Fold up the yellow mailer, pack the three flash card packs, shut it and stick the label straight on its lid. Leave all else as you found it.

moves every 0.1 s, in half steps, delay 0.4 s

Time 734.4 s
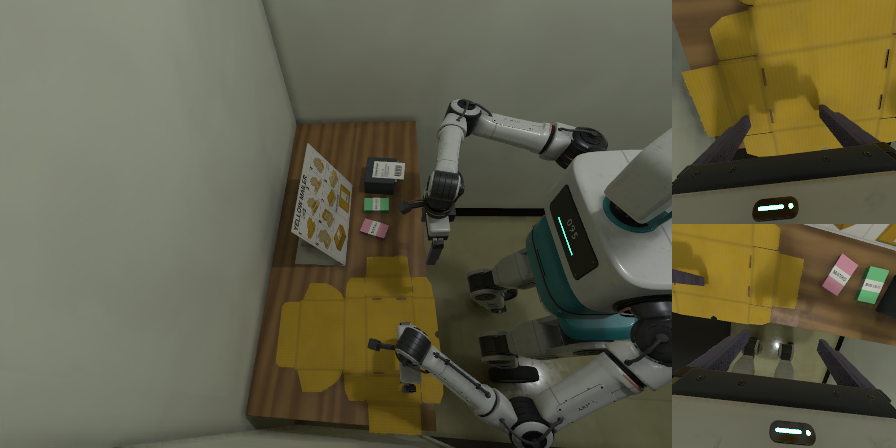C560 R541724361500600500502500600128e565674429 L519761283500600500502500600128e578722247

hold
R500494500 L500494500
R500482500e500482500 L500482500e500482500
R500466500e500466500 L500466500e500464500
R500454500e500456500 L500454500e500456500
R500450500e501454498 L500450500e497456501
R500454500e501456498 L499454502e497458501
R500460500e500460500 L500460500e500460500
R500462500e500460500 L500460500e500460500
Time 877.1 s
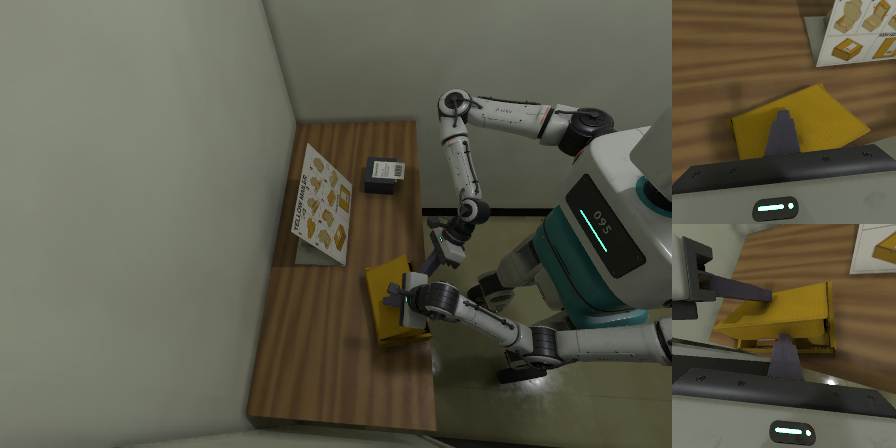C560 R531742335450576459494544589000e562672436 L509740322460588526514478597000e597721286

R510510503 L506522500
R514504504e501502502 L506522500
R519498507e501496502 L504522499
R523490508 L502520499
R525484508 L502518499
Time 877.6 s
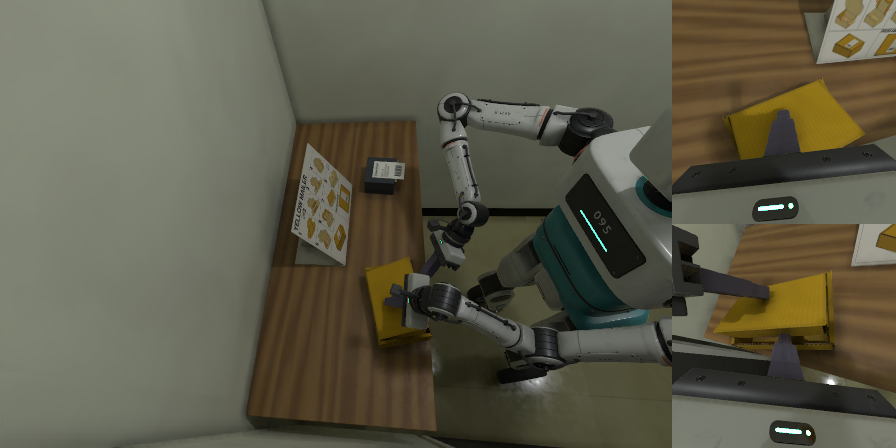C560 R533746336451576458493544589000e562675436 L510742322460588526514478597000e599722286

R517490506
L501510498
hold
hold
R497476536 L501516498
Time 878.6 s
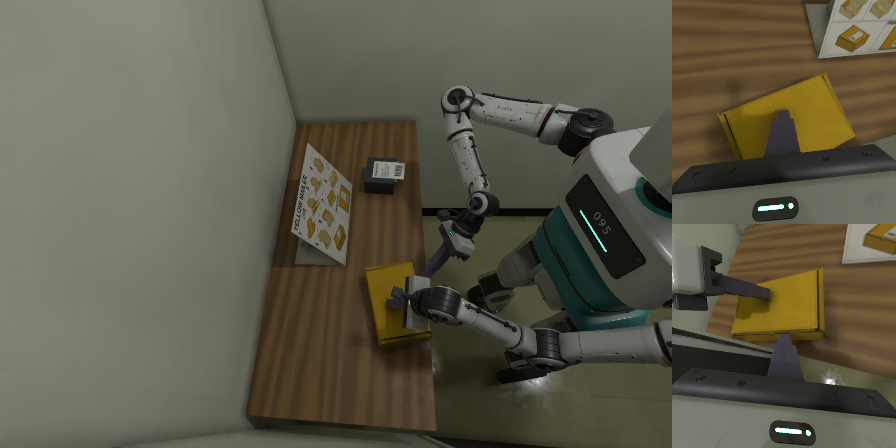C560 R538738348450576458491544589000e569670447 L511748322461588526514478597000e600724286

R458506568524482521500
R458506568524482521500
R460506566524480519500e538490528
R460506566524480519500e537490526
R465504565524482521500e541496527
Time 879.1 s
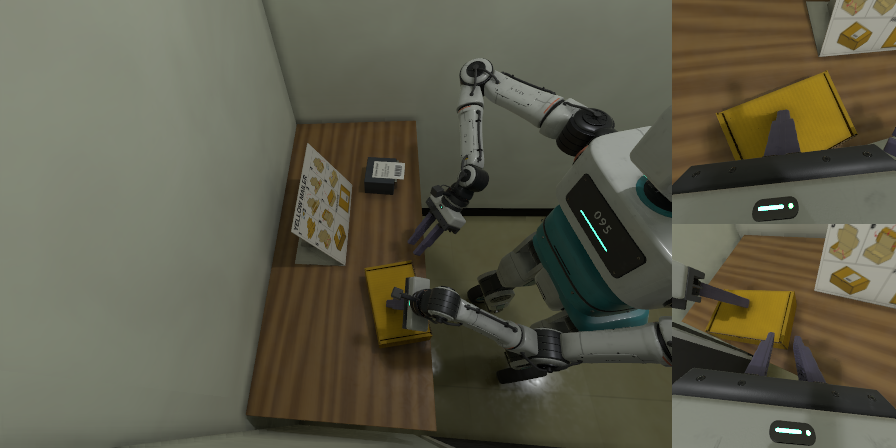C560 R529737365444574464472524593036e581665460 L511748322461588526514478596000e601725286

R472502567524482521500e544500528
R485502566524482521500
R498500565524482521500
R512500567524480521500
R520498567524480521500
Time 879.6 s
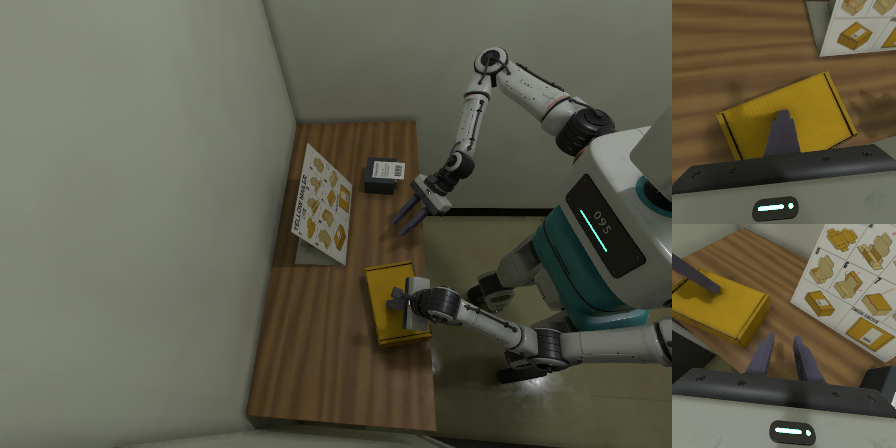C560 R520738383436571469453497588036e593663468 L511748322461588526514478596000e601725286

R526496567524482521500
R528496567524482519500
R528496567524480519500
R526498567524480521500
R526496567524482521500
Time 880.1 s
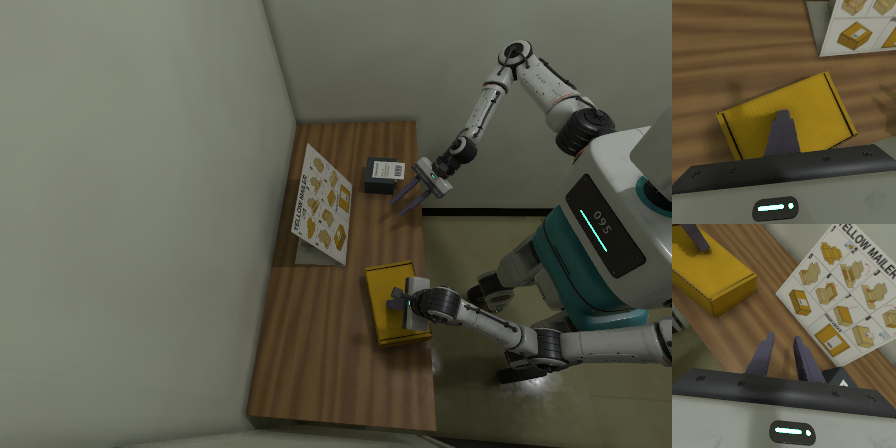C560 R523738402428564472442467574036e615666475 L511748322461588526514478596000e601725286

R528496567522482520500
R528496567522480520500
R526496567524480521500
R529496565524482521500
R529496565522482520500
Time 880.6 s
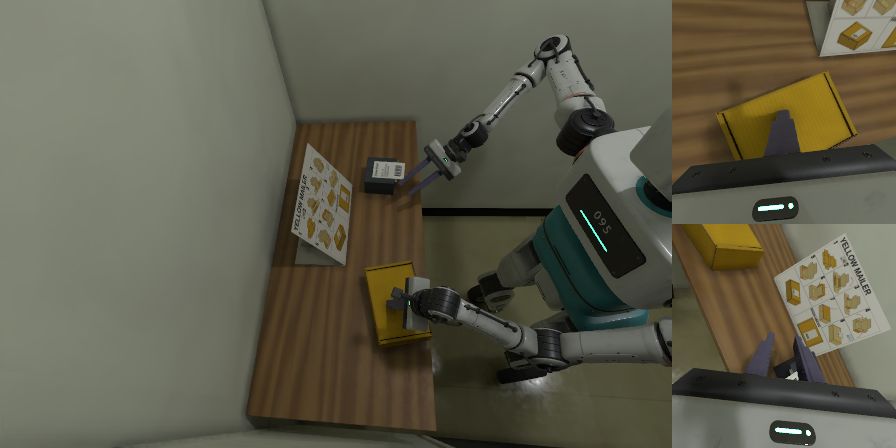C560 R532736421422555471439441553036e641665476 L511748322461588526514478596000e601725286

R529496565522480520500
R529496565524480519500
R529496565524482519500
R526498560520482518500
R515500537512490511500
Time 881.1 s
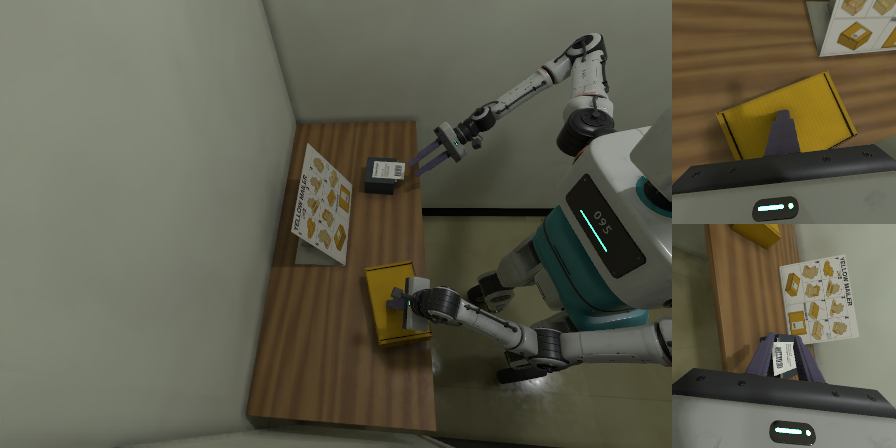C560 R541735441418546467446419523036e659664471 L511748322461588526514478596000e601725286

R505500512
R498500499502500501500
hold
R496504499 L499508498
R483520494 L499478496
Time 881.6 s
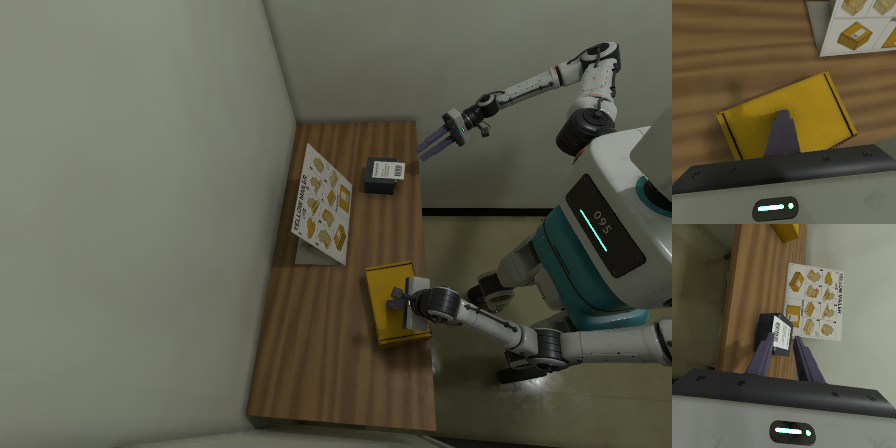C560 R546734451416541464453412507036e666668467 L511748322461588526514478596000e601725286

R469536486 L497448489499502498500
R463542484 L493444480501512498500
R467540485500500500500 L496466468501522496500
R469526486 L495484455500528494500
R472514489 L493492449500530492500
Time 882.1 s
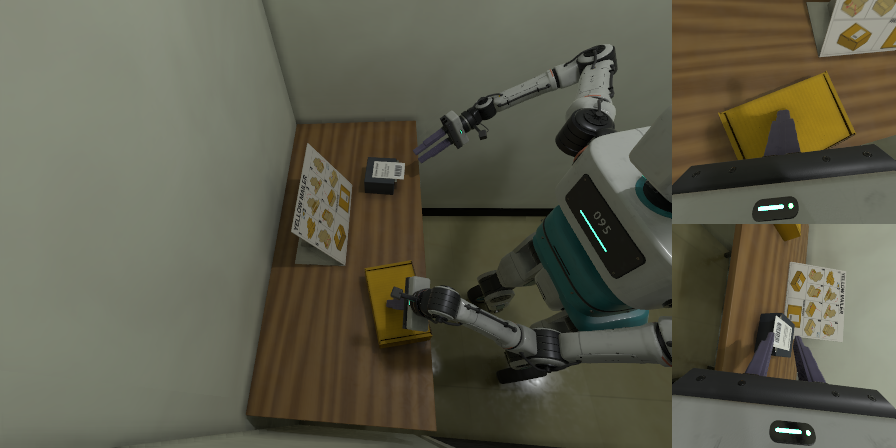C560 R541740449416541464454412507036e662672468 L511741321462589526515478596000e598722286

R474508489 L491496448502532492500
R473506491 L494498451502528494500
R483504495 L496498468501516498500
L499500489498506499500
hold
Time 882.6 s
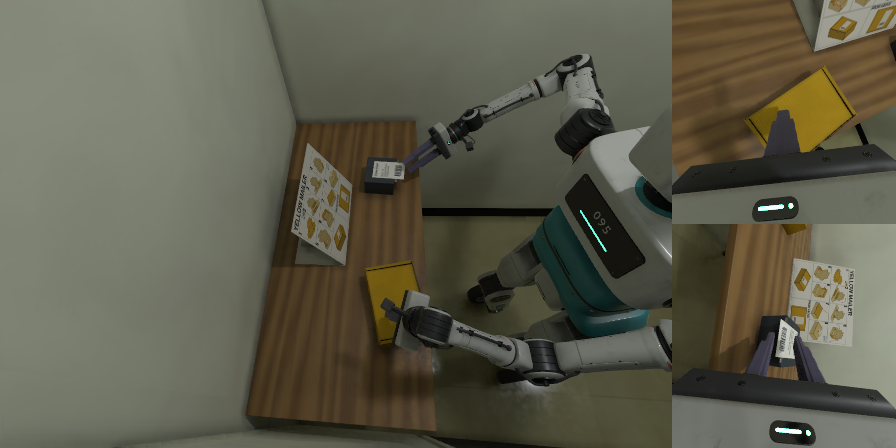C560 R533745446416541463454412507036e654678471 L509738308476590536539475589000e590715276

R500500500500500500464
hold
hold
hold
hold
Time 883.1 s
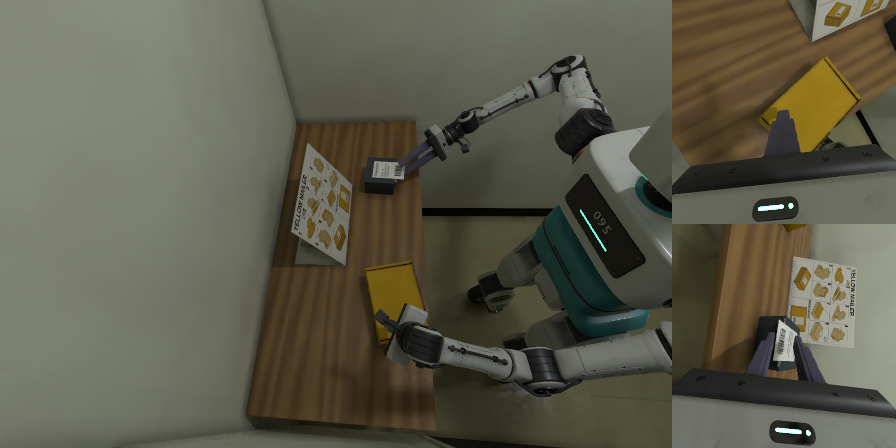C560 R531746445416541464454412507036e652679471 L509738305479591536544476587000e589712273

hold
hold
hold
hold
hold
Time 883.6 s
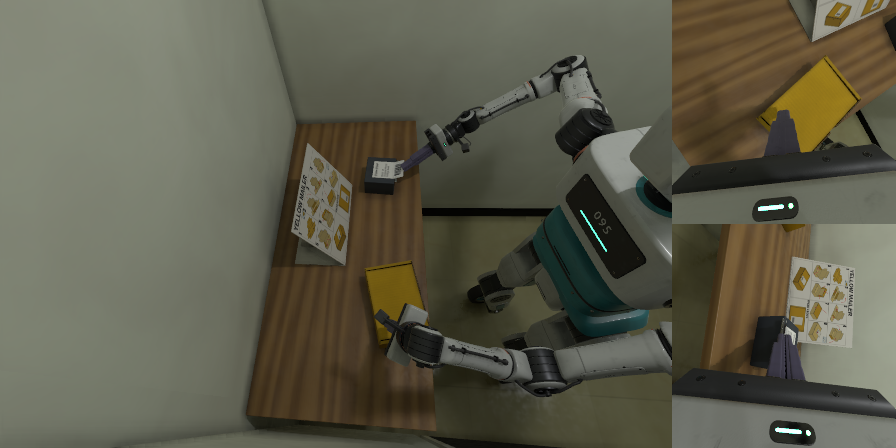C560 R531745445416540464454411507000e652679471 L509738305479591536544476587000e589713273

L498502501
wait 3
R498494499
R496480499
R492460500
R492448500
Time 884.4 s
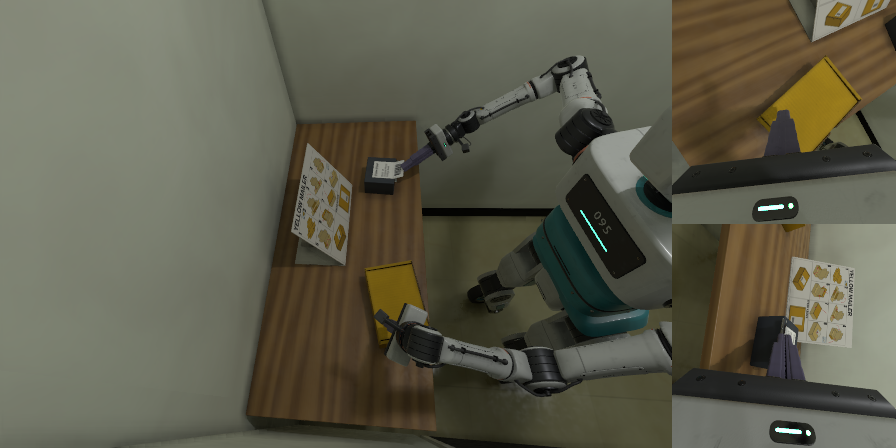C560 R531745445416540464455411507000e652679471 L509738305479591536544476587000e589712273

R494446500
R492446498
R492450492
R491458479500498500500
R490472450499496502500
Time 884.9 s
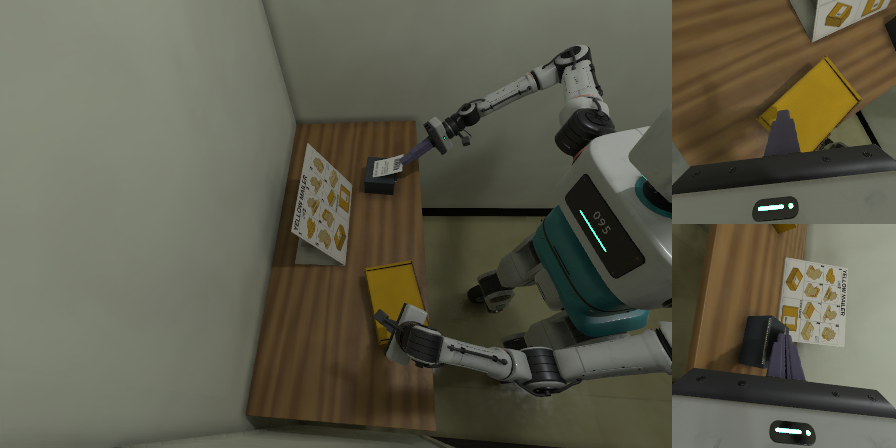C560 R530733445417541464453412507000e652670473 L509738305479591536544476587000e589712273

R490484421499494502500
R492494405498492499500
R493500399498492499500
R491500399500492500500
R491498399500492500500
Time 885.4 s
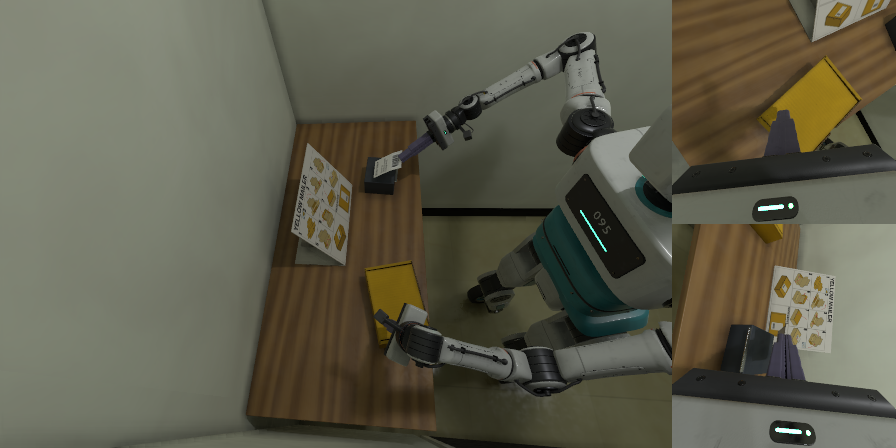C560 R527724435417541461454412505000e649663474 L509738305479591536544476587000e589713273

R493500399500492500500
R493500399500492500500
R491500399500492500500
R491502399500492500500
R493502399500492500500
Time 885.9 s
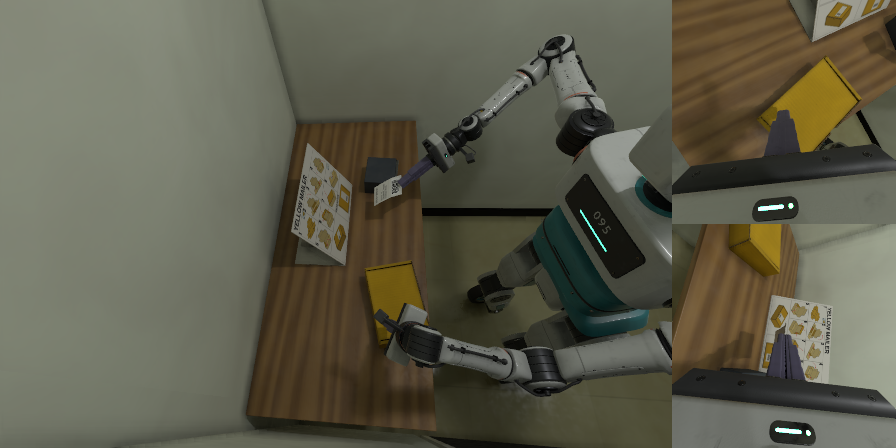C560 R525724407421541455453412502000e635666476 L509738305479591536544476587000e589712273

R493500399500492500500e385494474 Le499500502
R494500397500492500500e387502465
R496502398500492500500e390504455
R496498398499492502500
R499500399500492500500
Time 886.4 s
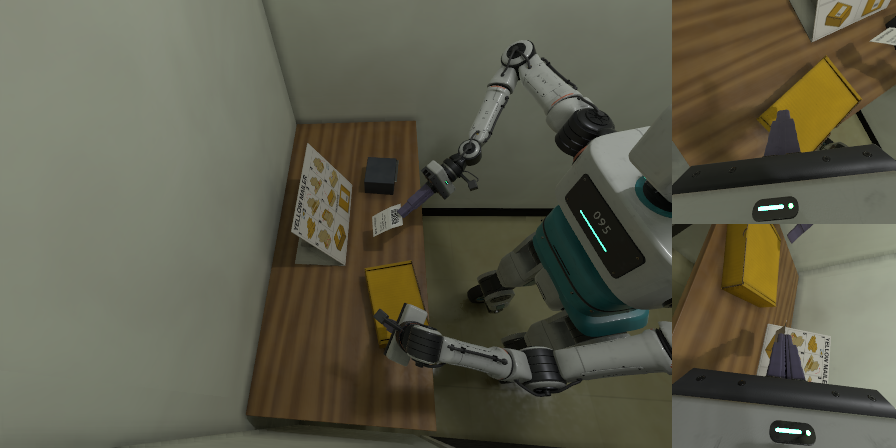C560 R522724379424541449453412499000e607666473 L508738305479591536544476587000e589712274

R501502399500492500500
R501500399500492500500e413502422
R501500399500492500500
R502500405500494500500
R500500442500496500500
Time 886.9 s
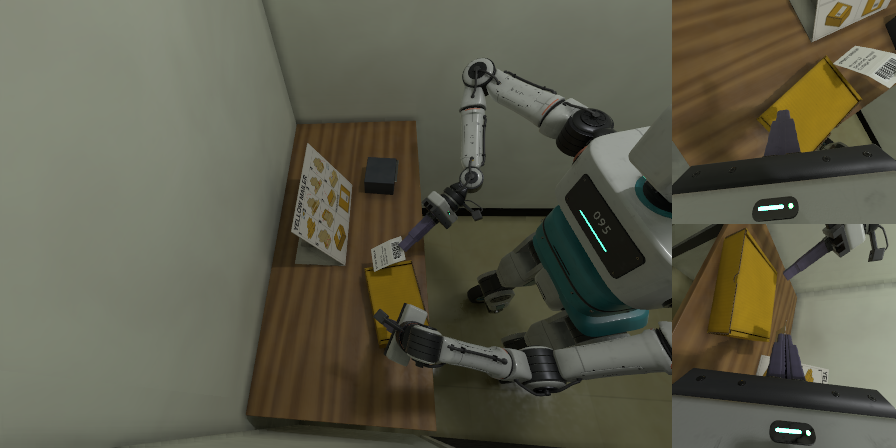C560 R522725350428541444454412495000e578668457 L509738305479591536544476587000e589713274

R501500482
hold
hold
R500520500
R502540501
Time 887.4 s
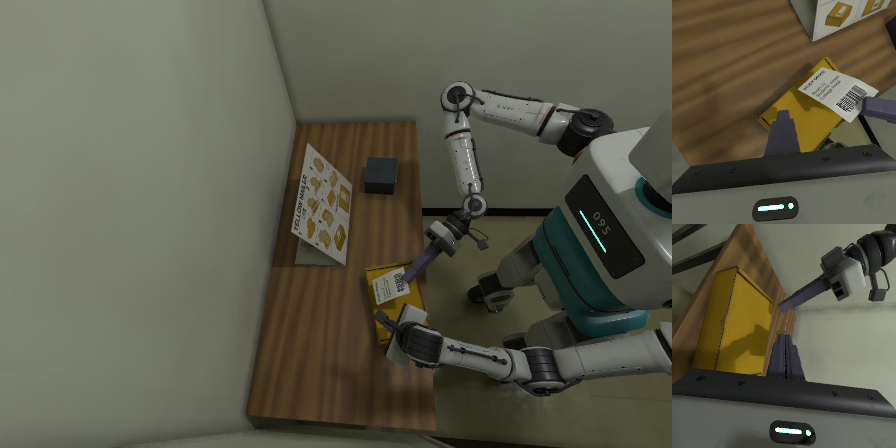C560 R522725331431541441454412493000e564669441 L509738305479591536544476587000e589713274

R501544502
R504536501
R506532502e500516494
R512532501
R514534502501500498500 L499502502
